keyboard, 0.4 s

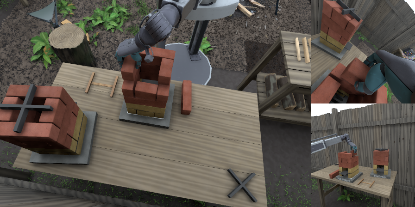R -83 617 475, 1 100 1, -99 1 16, 45, tips 14 16 122, 22 75 123, 4 76 123, -13 76 119, -28 92 103. Base. Camera 990, 4 90 44, 100 -4 0

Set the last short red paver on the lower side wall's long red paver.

> a1 f2 x15 thumb 1 1 0 little 0 -1 -1
